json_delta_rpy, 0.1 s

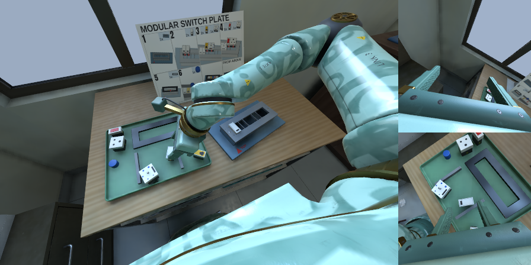R 406 -28 830, 20 44 -87, 91 -41 0, 57. L 386 428 1150, 81 18 -56, 27 -96 9, 110. Base. Head -23 57. Camera 210 -27 1188, 50 -21 -84, -39 -92 0

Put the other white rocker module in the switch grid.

{"right": {"position": {"x": 1.0, "y": 0.8, "z": -4.7}}}
